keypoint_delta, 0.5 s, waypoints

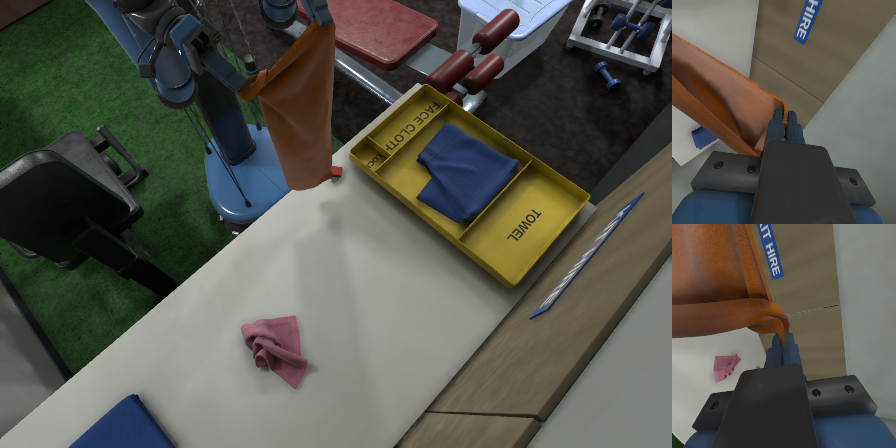R -194 561 523, 74 39 -54, 22 -91 -35, 5. L -48 559 670, 42 46 -79, 46 -85 -25, 7. Base. Camera 1206, -4 91 41, 100 4 0

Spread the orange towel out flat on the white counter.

R503502495499497498497506501 L505501496502499500498506503 B477500500
